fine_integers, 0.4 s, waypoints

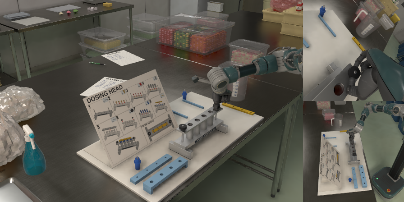R 380 -430 127, -1 -1 -100, -16 -99 1, 13, tips 17 27 106, 18 66 108, 6 45 63, -10 42 56, -22 42 51. Base. Camera 342 966 861, 22 -87 -45, -97 -24 -1
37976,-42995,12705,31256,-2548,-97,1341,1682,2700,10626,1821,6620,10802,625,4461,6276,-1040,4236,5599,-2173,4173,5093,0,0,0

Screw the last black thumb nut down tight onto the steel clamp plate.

37895,-43001,12734,31248,-2613,-118,0,1819,4045,10046,2054,5023,10008,625,4462,6314,-1018,4227,5607,-2099,4154,5113,-3,-1,1
